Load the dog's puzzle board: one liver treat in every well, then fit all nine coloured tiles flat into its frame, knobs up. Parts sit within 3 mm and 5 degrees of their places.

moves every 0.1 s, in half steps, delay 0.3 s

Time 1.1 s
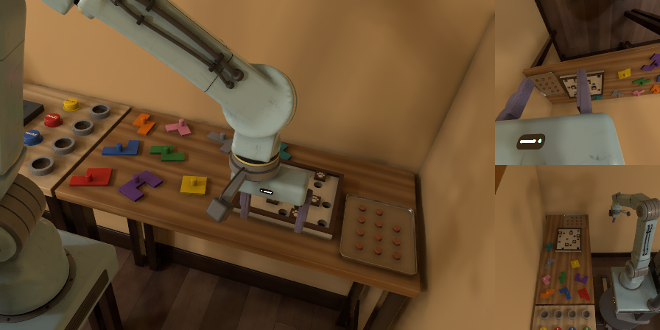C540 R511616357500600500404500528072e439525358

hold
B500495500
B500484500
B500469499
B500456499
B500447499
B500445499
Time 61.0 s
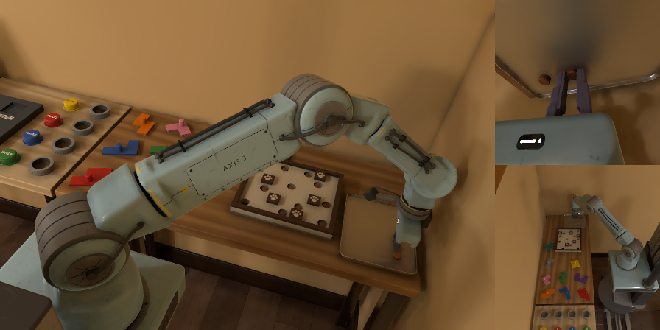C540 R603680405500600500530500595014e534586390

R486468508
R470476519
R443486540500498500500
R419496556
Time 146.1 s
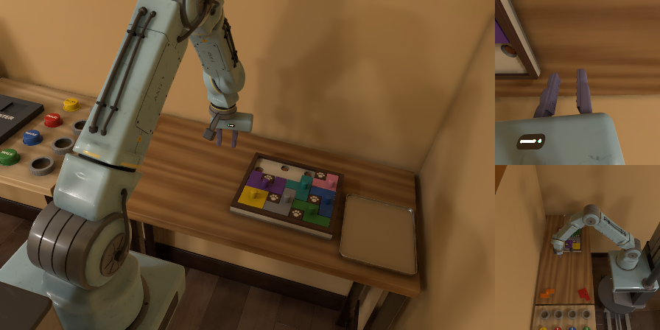C540 R494667469500600500400500508027e476554418

R398500564500498500500
R396502564500498500500
R396506564
R398510564500498500500
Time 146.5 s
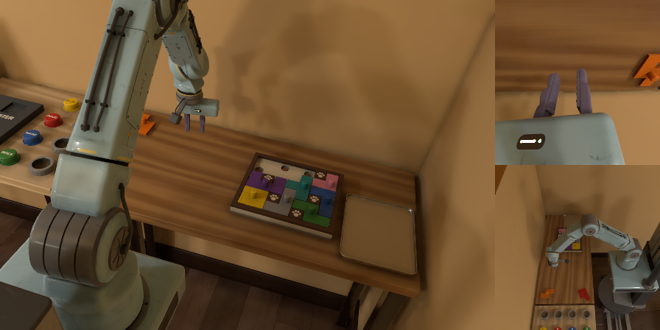C540 R474667481500600500400500506027e463558425

R402516563
R410520556
R435520540501498502500
R461516524
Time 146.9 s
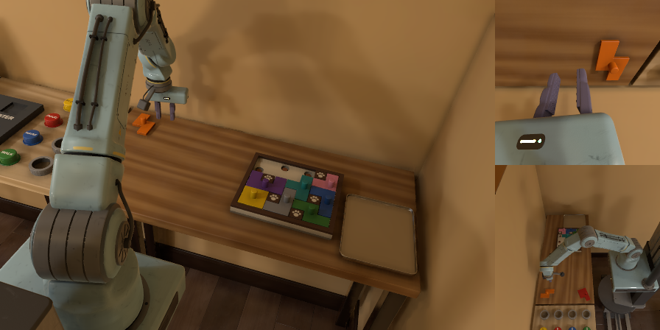C540 R452668495500600500400500505027e449566432

R485508513
hold
hold
hold
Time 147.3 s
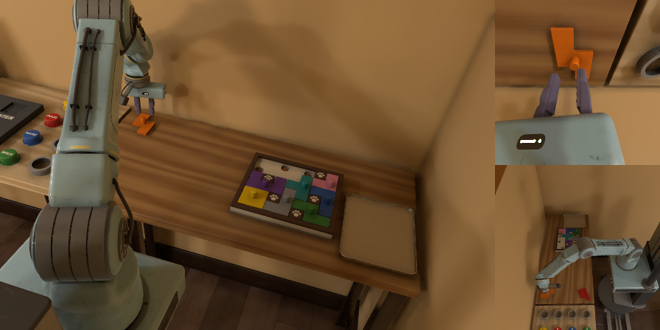C540 R435672506500600500400500503027e441576438

hold
R501510496
R500520494
R499526496
R499526498
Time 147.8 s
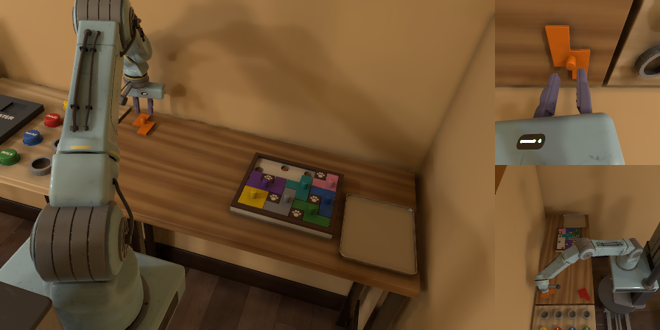C540 R433672507500600500400500503027e441576438

R500520500
R500514500
R500508500
R500504500500500500482
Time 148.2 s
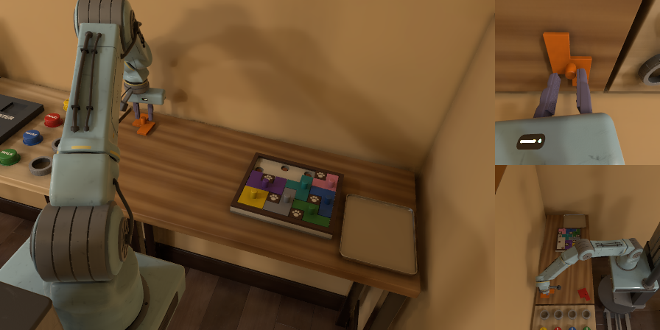C540 R433677506500600500400500503027e441578439

hold
hold
hold
hold
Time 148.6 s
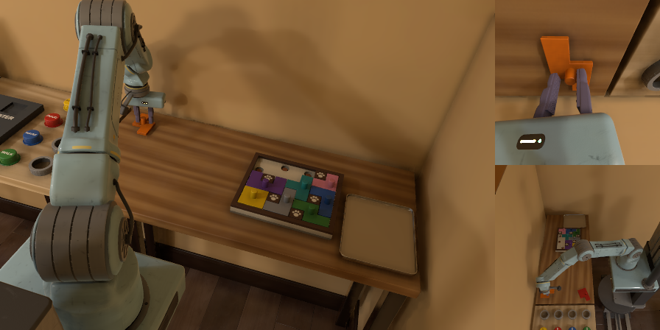C540 R433679506500600500400500503027e441580440

hold
R500496500
R500482500500500500490
R504464499500502500500
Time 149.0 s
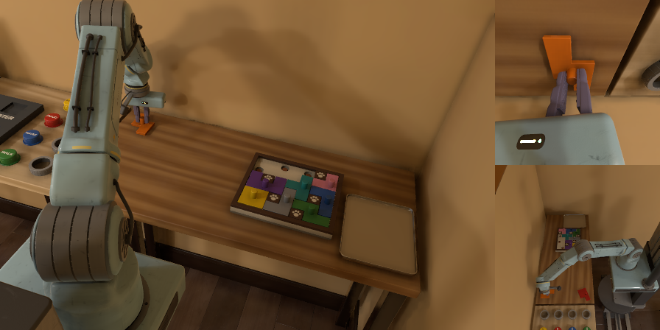C540 R433679506500600500400500503014e441580440

R514448492500506500500
R533440484500512500500
R564444470499526498500
R590456459498536499500
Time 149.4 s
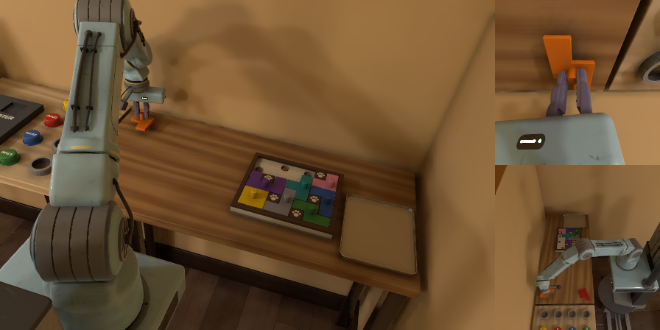C540 R434674506500600500400500505014e441577439

R605478452498542501500
R610492450500544500500
R610500450500544500500
R610500450498544501500
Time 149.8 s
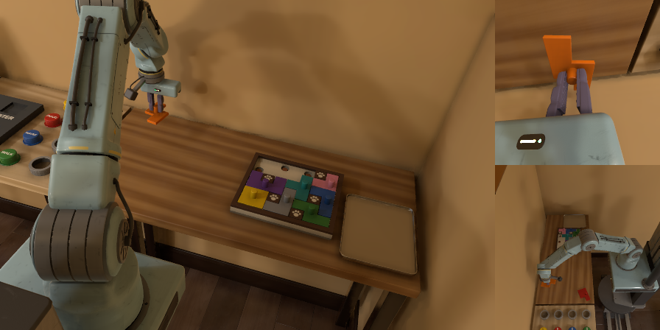C540 R449663499500600500403500525014e446566432

R612502450498546501500
R612500450500546500500
R610500448500544500500
R610500450500544500500
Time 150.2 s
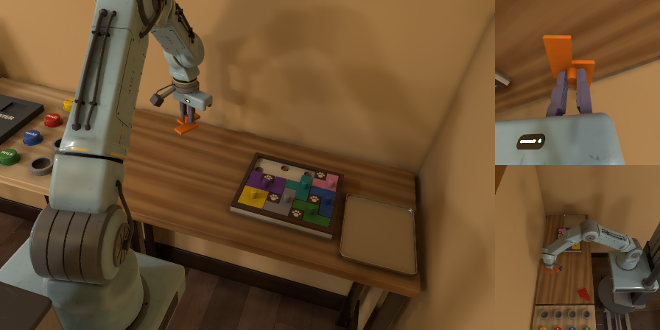C540 R473663488500600500417500556014e457559427

R610500450498544501500
R610500450498546501500
R610500450499546498500
R610502450499544498500
